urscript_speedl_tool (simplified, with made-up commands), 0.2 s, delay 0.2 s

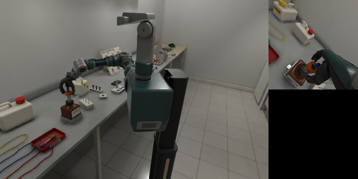R -415 527 1001, 1 100 1, -97 1 26, 57, tips 15 11 124, 23 82 126, 6 83 125, -10 41 65, -22 40 58. Base. Camera 745, 2 43 90, 100 -5 0

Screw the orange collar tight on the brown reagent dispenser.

speedl(in_tool([-0.003, -0.002, 0.002, 0.02, 0.00, -1.59]), a=5)
rq_move(105)
set_thumb([0.000, 0.000, 0.000])
set_index([0.000, 0.000, 0.000])
set_middle([0.000, 0.000, 0.000])
set_ring([0.000, 0.000, 0.000])
set_little([0.000, 0.000, 0.000])
set_base([0.000, 0.000, 0.00])
